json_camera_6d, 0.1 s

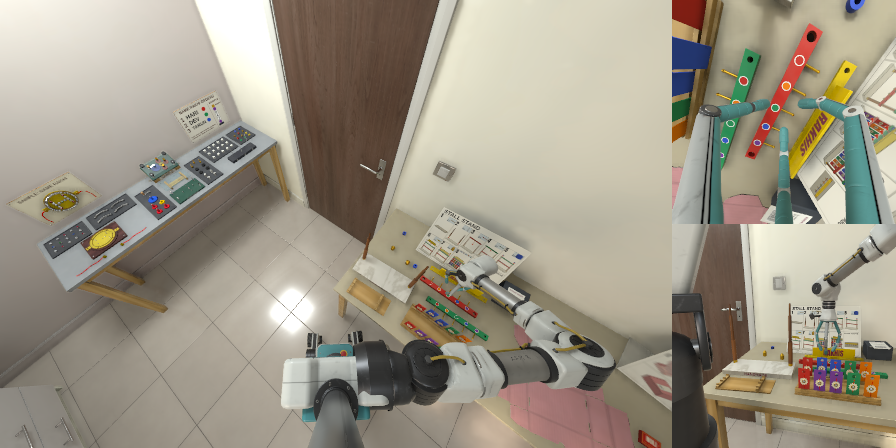R 573 321 1120, 0 53 85, 68 -62 39, 49, tips 0 -31 200, 27 16 200, -27 16 200. Base. Camera 1200, -1 -53 -85
{"arm": {"position": [0.573, 0.321, 1.120], "rotation": [-0.731, -0.579, 0.362, 0.683, -0.621, 0.385], "gripper": 0.049, "thumb": [0.000, -0.031, 0.200], "index": [0.027, 0.016, 0.200], "middle": [-0.027, 0.016, 0.200]}, "base": [0.000, 0.000, 0.000]}

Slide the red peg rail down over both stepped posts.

{"arm": {"position": [0.583, 0.346, 1.134], "rotation": [-0.762, -0.549, 0.343, 0.647, -0.647, 0.402], "gripper": 0.050, "thumb": [0.000, -0.031, 0.200], "index": [0.027, 0.016, 0.200], "middle": [-0.028, 0.016, 0.200]}, "base": [0.000, 0.000, 0.000]}
